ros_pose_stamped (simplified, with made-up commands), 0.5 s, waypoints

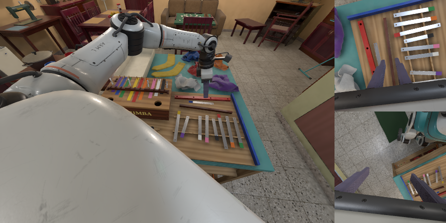R 303 -319 496, 0 0 -100, 0 100 0, 128. L 622 204 151, 11 -21 -97, -85 -52 1, 30. Base. Head 42 52. Camera 126 50 582, 46 41 -78, 67 -74 0
right_pose: {position: {x: 0.3034, y: -0.3195, z: 0.4962}, orientation: {x: 0.000, y: 1.000, z: 0.000, w: 0.001}}
right_gripper: {position: 0.1280}
left_pose: {position: {x: 0.6222, y: 0.2035, z: 0.1514}, orientation: {x: 0.866, y: -0.485, z: 0.101, w: 0.064}}
left_gripper: {position: 0.0299}
base: {forward: 0.0000, left: 0.0000, turn_left: 0.000}
head: {pan: 0.732, tilt: 0.901}

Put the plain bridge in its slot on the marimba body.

right_pose: {position: {x: 0.3041, y: -0.3188, z: 0.4962}, orientation: {x: 0.000, y: 1.000, z: 0.000, w: 0.000}}
left_pose: {position: {x: 0.6390, y: 0.1801, z: 0.1410}, orientation: {x: 0.865, y: -0.485, z: 0.107, w: 0.063}}
head: {pan: 0.730, tilt: 0.901}
